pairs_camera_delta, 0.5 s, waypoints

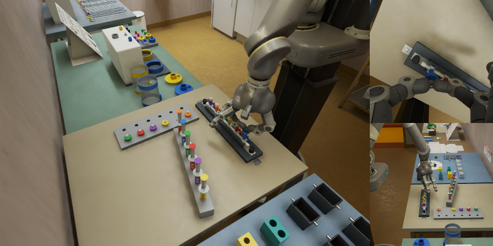R 200 21 692, 3 71 70, -85 -35 39, 3, tips 0 -14 155, 30 105 172, 0 12 158, -30 102 172. Base. Camera 599, -4 -71 -70

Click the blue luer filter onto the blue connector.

position x=+0 y=-8 z=-8 rotation rx=+0.1 ry=+0.4 rz=+0.2 grip=+12 thumb thumb_x=+0 thumb_y=-8 thumb_z=+1 index index_x=+0 index_y=+7 index_z=-4 middle middle_x=+0 middle_y=+8 middle_z=+1 ring ring_x=+0 ring_y=+9 ring_z=-5 | base forward=+0 left=+0 turn_left=+0.0
